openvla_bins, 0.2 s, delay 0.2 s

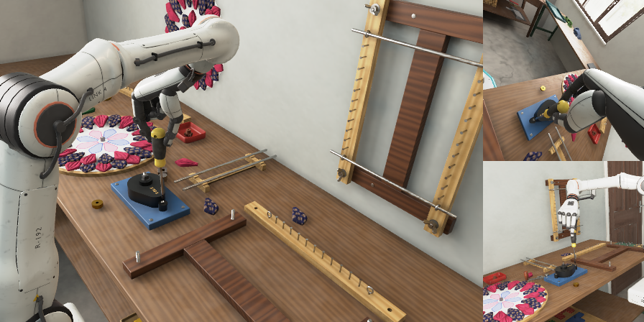R -199 -61 1048, -4 80 60, -94 -23 24, 12, tips 26 42 176, 27 88 178, 9 64 89, -14 61 79, -31 59 73. Base. Camera 1524, 5 -86 -50

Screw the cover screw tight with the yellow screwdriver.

128 131 130 128 128 128 0 128 128 128 128 128 128 128 128 128 128 128 128 128 128 128 128 128 128
